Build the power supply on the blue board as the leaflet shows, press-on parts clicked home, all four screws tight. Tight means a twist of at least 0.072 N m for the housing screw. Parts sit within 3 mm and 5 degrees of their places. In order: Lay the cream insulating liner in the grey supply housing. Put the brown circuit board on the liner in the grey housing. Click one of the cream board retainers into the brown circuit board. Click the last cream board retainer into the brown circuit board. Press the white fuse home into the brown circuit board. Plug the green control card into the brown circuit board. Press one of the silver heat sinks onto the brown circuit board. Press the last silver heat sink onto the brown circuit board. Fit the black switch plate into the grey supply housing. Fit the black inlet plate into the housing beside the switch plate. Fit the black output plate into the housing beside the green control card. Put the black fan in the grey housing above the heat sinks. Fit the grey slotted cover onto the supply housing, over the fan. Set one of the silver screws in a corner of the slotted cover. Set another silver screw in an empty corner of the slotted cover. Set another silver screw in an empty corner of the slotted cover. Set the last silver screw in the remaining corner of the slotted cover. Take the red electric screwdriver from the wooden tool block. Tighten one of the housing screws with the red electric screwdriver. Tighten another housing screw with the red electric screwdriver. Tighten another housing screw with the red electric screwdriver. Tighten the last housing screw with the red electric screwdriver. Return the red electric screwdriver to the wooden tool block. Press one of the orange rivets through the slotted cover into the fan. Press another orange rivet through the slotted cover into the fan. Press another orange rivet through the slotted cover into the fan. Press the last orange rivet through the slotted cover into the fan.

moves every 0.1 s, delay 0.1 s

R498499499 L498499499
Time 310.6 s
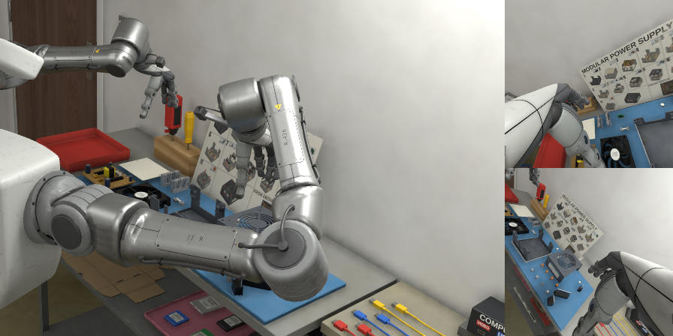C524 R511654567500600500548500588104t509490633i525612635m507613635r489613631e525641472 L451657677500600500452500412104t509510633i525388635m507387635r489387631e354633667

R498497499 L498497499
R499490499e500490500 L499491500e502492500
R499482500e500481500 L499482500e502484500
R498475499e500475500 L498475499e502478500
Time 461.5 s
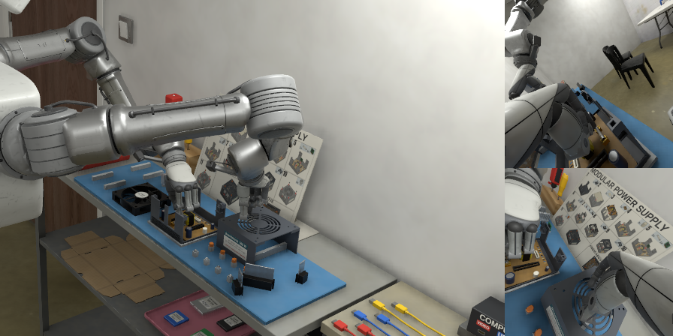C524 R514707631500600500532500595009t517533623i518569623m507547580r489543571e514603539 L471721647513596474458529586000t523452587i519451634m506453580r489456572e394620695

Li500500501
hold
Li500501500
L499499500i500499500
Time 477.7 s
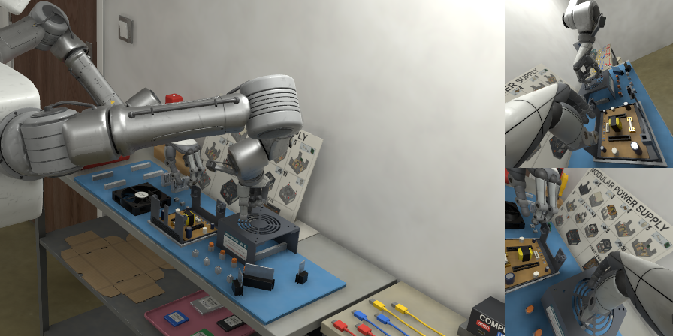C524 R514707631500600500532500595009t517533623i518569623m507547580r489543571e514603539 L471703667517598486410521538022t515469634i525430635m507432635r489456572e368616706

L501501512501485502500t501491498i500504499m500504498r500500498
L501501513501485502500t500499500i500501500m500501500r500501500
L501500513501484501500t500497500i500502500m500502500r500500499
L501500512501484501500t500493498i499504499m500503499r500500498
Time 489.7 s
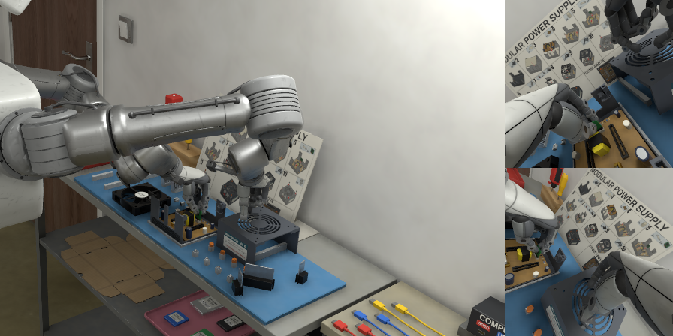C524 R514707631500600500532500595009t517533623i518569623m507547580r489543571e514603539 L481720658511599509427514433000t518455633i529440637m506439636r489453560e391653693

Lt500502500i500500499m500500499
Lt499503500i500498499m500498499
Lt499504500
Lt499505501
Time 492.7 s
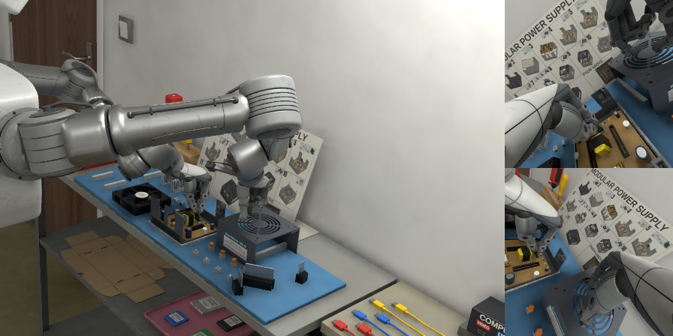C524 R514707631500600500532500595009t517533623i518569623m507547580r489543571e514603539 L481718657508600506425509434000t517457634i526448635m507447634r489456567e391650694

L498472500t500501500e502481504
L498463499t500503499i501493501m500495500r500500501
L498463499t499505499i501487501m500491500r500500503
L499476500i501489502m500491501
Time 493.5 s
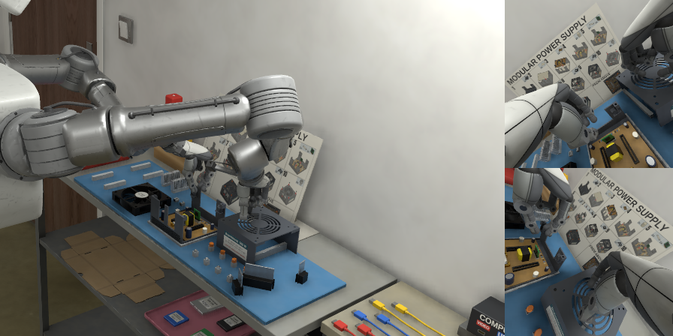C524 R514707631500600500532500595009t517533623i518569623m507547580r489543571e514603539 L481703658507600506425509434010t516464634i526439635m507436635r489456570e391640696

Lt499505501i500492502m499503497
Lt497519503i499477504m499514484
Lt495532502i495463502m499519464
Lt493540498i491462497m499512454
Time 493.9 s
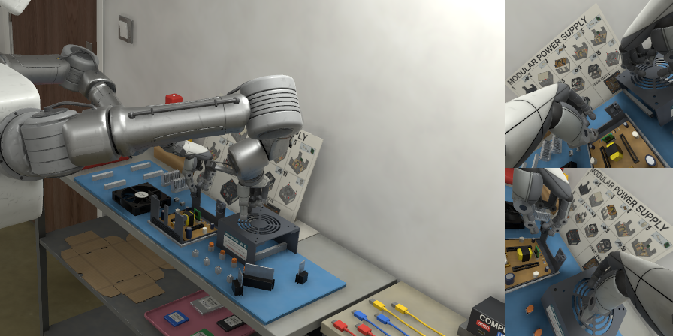C524 R514707631500600500532500595009t517533623i518569623m507547580r489543571e514603539 L481702658507600506425509434018t515469635i526427638m507442630r489456571e391640696

Lt495530496i492474495m501502465
Lm501498482
Lm501499494
hold
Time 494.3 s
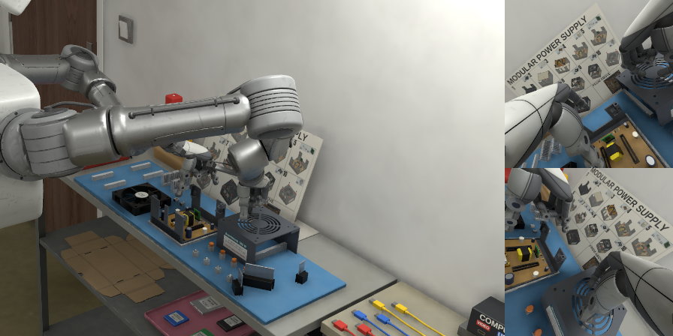C524 R514707631500600500532500595009t517533623i518569623m507547580r489543571e514603539 L481703658507600506425509434070t509508634i517390635m506453583r489456571e391640696

L498500503t501496501i500502501
L492502520499500501500t501493501i499506501
L484503539498500502500t502490501i500509501e472494514
L479504551498500502500t502490500i500510500e463492517
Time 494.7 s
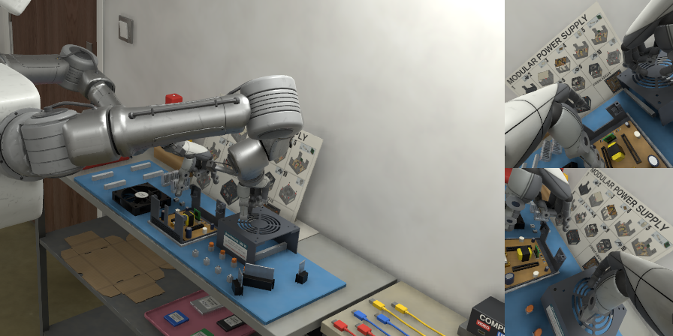C524 R514707631500600500532500595009t517533623i518569623m507547580r489543571e514603539 L480703661506600505425508434068t509506634i517391635m507453581r489456571e389640697

L479504553498500501500t502491500i500510500e464491515
L479505551498500502500t500501500i500501500e467493512
L480504550t500492500i500509500m500500498r500500499e468494510
L481504550499500502500t500499500i500501500m500500499r500500501e471493508
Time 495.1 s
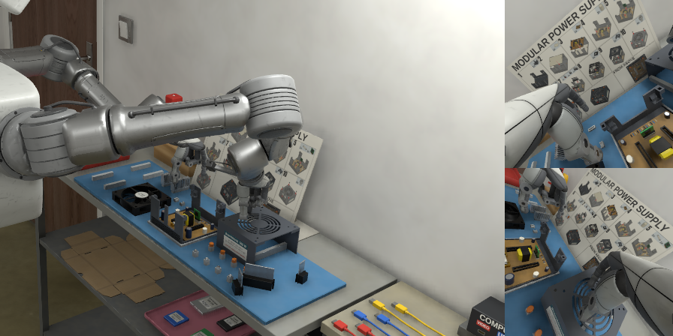C524 R514707631500600500532500595009t517533623i518569623m507547580r489543571e514603539 L473705682503600502425504434052t511496634i516402636m507453581r489456571e374636704

L481505549498500502500i500504500m500499500e475494506
L484507541t500501500i500502500m500500501r500500501e481497504
L487511531499499500500t500489500i500513500m500500499r500500498
L492519517t500501500i499500500m500500501r500501500
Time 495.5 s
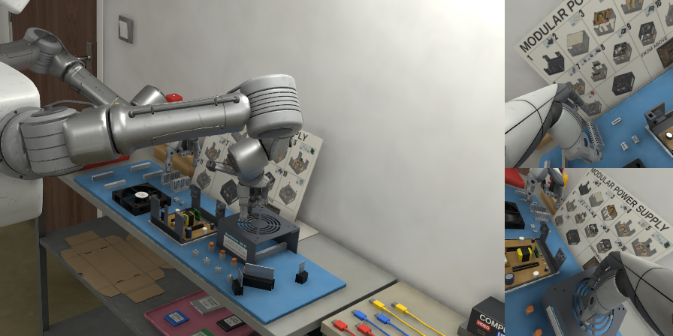C524 R514707631500600500532500595009t517533623i518569623m507547580r489543571e514603539 L466708702500600500425500434048t511494634i516406636m507453580r489456572e362634708

L497521506500500500500t500500499i500497500
L499515500m500500501r500500501
hold
hold
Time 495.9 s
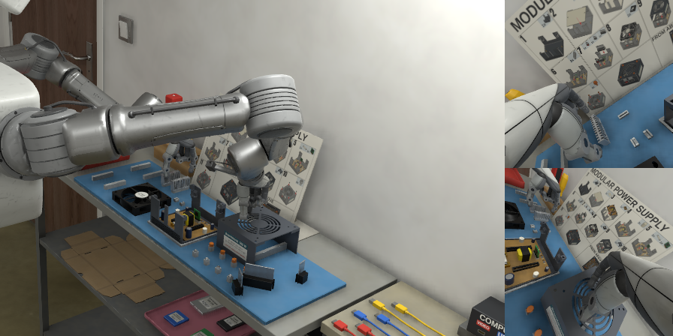C524 R514707631500600500532500595009t517533623i518569623m507547580r489543571e514603539 L464716707500600499425500434046t512492634i516407636m507453581r489457571e361638708

hold
hold
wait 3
L500499498
hold
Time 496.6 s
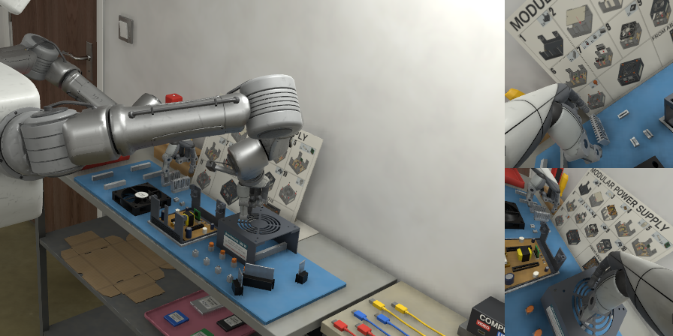C524 R514707631500600500532500595009t517533623i518569623m507547580r489543571e514603539 L464716707500600500425500434046t512492633i516407636m507453580r489457571e361638708

hold
hold
L501506500500499500500
L502512501
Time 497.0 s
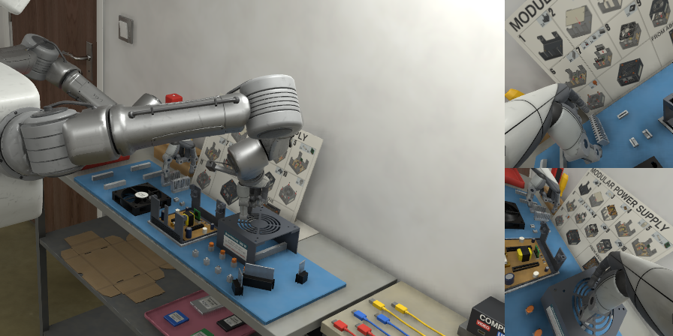C524 R514707631500600500532500595009t517533623i518569623m507547580r489543571e514603539 L465716707500600500425500434046t512492633i516407636m507453580r489457571e361638708

L501514500
L499512500
L499507499
hold
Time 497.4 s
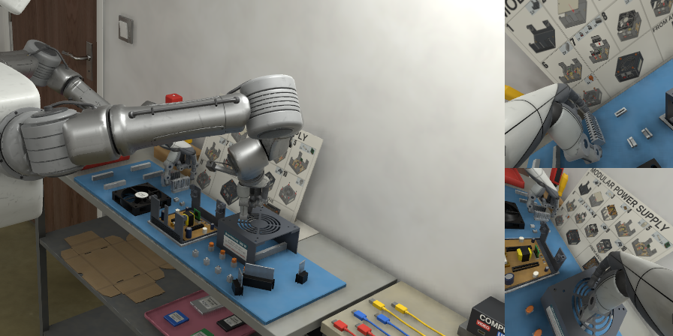C524 R514707631500600500532500595009t517533623i518569623m507547580r489543571e514603539 L465722707500600500425500433046t512492633i516407636m507453580r489457571e362642707

hold
Lt501497501i500501500
Lt501494501i500504500
hold
Lt501497500i500504500
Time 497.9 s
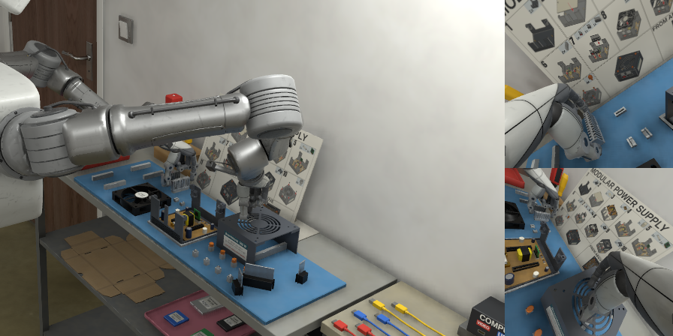C524 R514707631500600500532500595009t517533623i518569623m507547580r489543571e514603539 L465722707500600500425500433041t512488634i516409636m507453580r489457571e362643707

Lt500498500i500504500
Li500504500
Li500499500
Lt500496499i500506499m500500499
Lt501483497i502519497m500500497r500500497
Lt502471494i503530493m500500496
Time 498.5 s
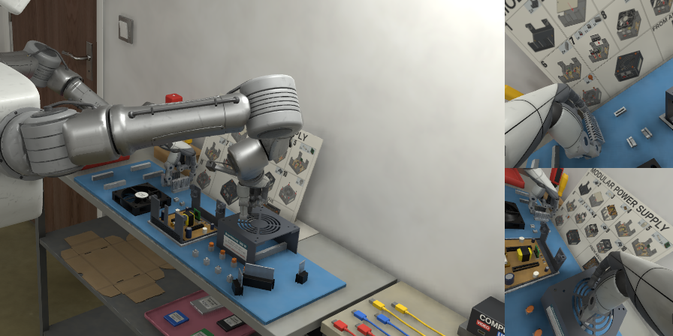C524 R514707631500600500532500595009t517533623i518569623m507547580r489543571e514603539 L465722707500600500425500433036t513486634i516413635m507453580r489457571e362643707

Lt502469494i503531493r500500497
Lt502467493i503533492m500500497r500500497
Lt502467492i503533492m500500497r500500497
Lt502467492m500500497r500500497
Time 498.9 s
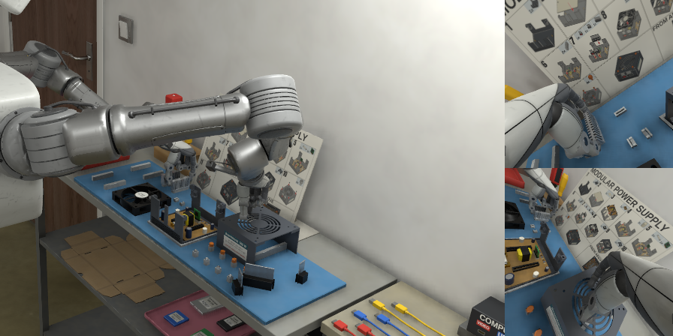C524 R514707631500600500532500595009t517533623i518569623m507547580r489543571e514603539 L465722707500600500425500433034t513484634i516415635m507453575r489456567e362643707

Lt502467492m500500497r500499497
L499495499t503467492m500500497r500499497
L499490499t502468492m500500497r500499497
L499484500t502468492m500500497r500499497e504489501
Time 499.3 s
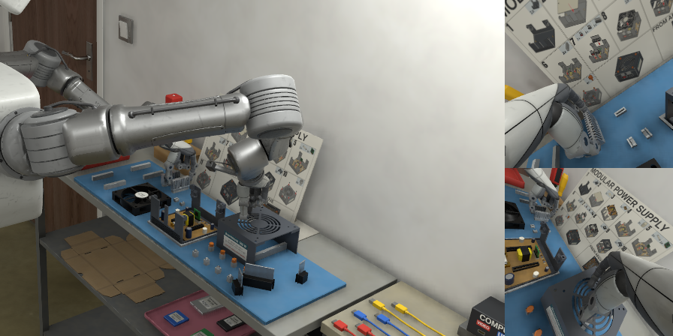C524 R514707631500600500532500595009t517533623i518569623m507547580r489543571e514603539 L465721707500600500425500433034t513484634i516414635m507453572r489455563e362643707

L499479500t502468492m500499497e502484502
L499472499t502468492r500499499
L499467499t502468493r500499499
L500463497t502468493
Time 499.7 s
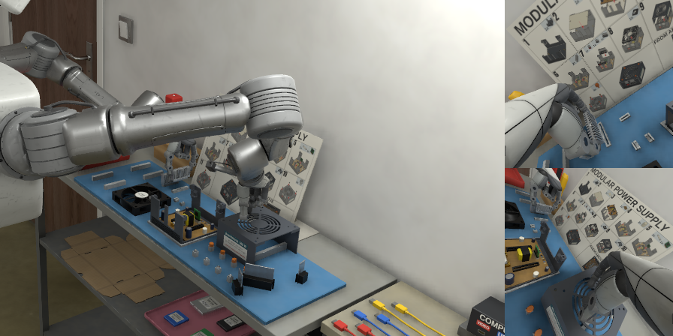C524 R514707631500600500532500595009t517533623i518569623m507547580r489543571e514603539 L465712707500600500425500433035t513484634i516414635m507452568r489454561e361637708

L501465494t502468492
L503471486t502467492
L506477477t502467492e513487499
L509488466t502467492e520494497
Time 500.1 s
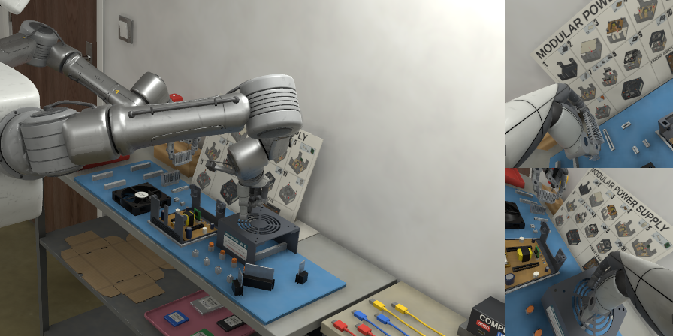C524 R514707631500600500532500595009t517533623i518569623m507547580r489543571e514603539 L466699703500600500425500433035t513484634i516414635m507452568r489454560e361629708

L512494458t502467492e525500495
L514499451t502467492e531507493
L514502448t502467492e534510491
L514504446t502467492e536510489
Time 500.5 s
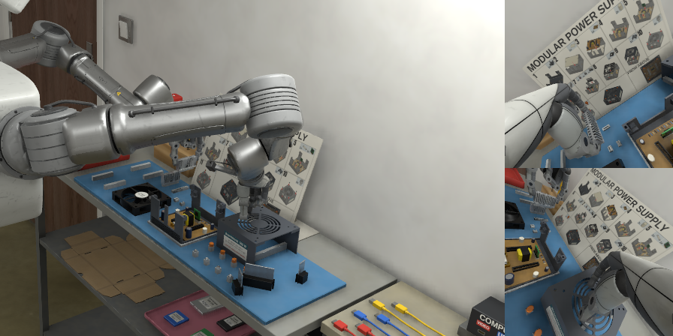C524 R514707631500600500532500595009t517533623i518569623m507547580r489543571e514603539 L471697685500600500426500433035t513484634i516414635m507452568r489454560e369628706

L514503446t502468492e537509487
L514504447t502468492e537511485
L513504448t502467492e539510482
L513505451500501500500t501468492e537510481
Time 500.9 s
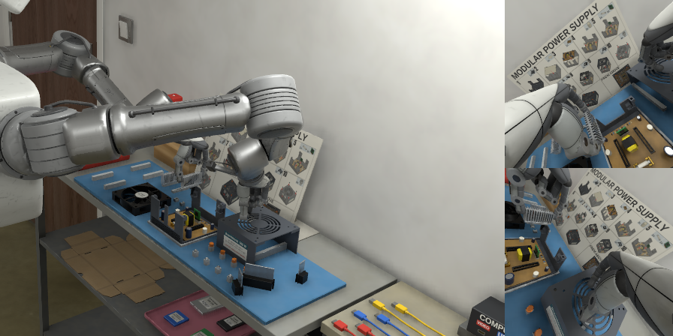C524 R514707631500600500532500595009t517533623i518569623m507547580r489543571e514603539 L476699663500600500426500433035t513484634i516414635m507452568r489454560e384632701

L511508456t501468492e533511481
L507518470t501468492
L503528484t501467492
L500535494t501468492
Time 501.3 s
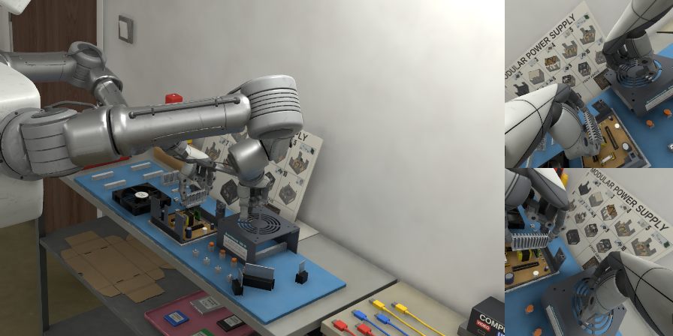C524 R514707631500600500532500595009t517533623i518569623m507547580r489543571e514603539 L480705647500600500425500434035t513484634i516414635m507452568r489454560e397637693

L498535499t501468492
L498522500t501468492e500513497
Lt501468492
L499499500t501468492
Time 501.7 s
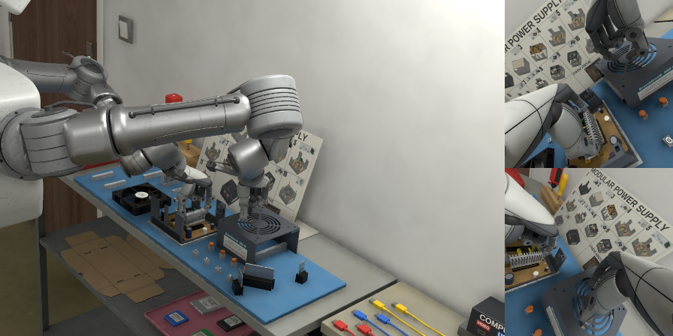C524 R514707631500600500532500595009t517533623i518569623m507547580r489543571e514603539 L480717647500600500425500434035t513484634i516414635m507452568r489454560e398646690

Lt501468493
Lt501468493
Lt501468492
Lt501467492
Lt501467492
Lt501468492
L498499500t501468492
Lt501468492
Lt500467492
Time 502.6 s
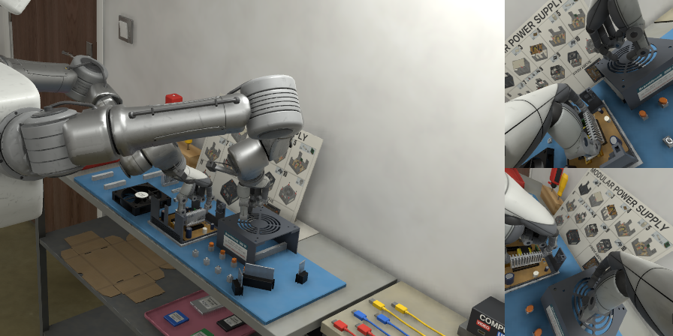C524 R514707631500600500532500595009t517533623i518569623m507547580r489543571e514603539 L480716647500600500425500434035t513484634i516415635m507452568r489454560e398646690

Lt500467492
Lt500468492
L499499501t500468492
L499500502499499501500t500468492
L499501502t500467492
L499500501499499500500t500467492
L499499500t500468492
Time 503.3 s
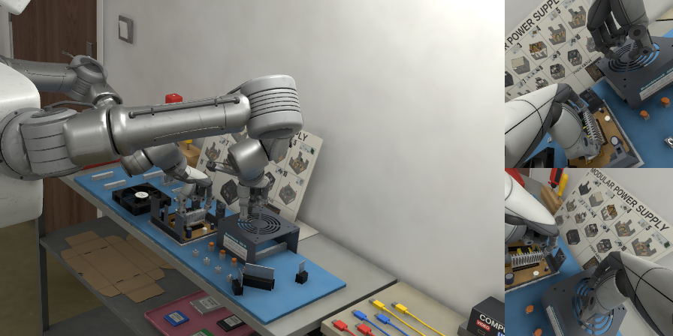C524 R514707631500600500532500595009t517533623i518569623m507547580r489543571e514603539 L480717647499600499425499433035t513484634i516414635m507452568r489454560e398646691

Lt500468492
Lt500468492
L499500500t500468492
L499503499500501500500t500468492
L499505499t500467492
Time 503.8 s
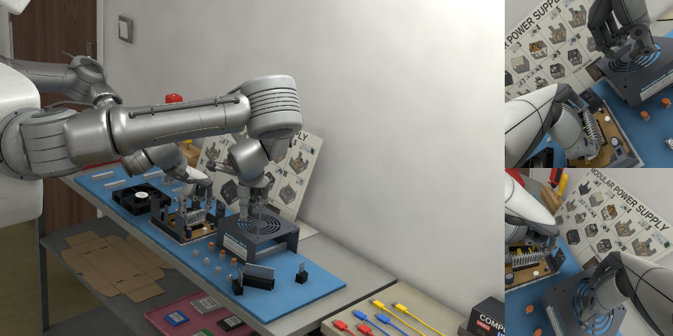C524 R514707631500600500532500595009t517533623i518569623m507547580r489543571e514603539 L480717647499600498426498433035t513484634i516415635m507452568r489454560e397646691

L499505499500501499500t500467492
L498504500t500468492
Lt500468492
Lt500468492
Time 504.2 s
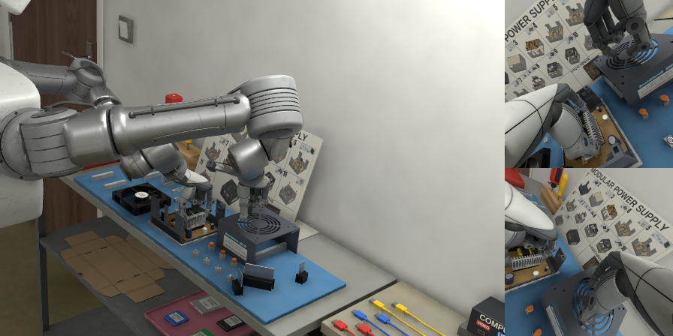C524 R514707631500600500532500595009t517533623i518569623m507547580r489543571e514603539 L480720647500600498425499434035t513484634i516415635m507452568r489454560e397648690

Lt500468492
Lt499468492
L499500500t499468492
L499502500t499467492
L499504500t499467492
L498507500t499467492
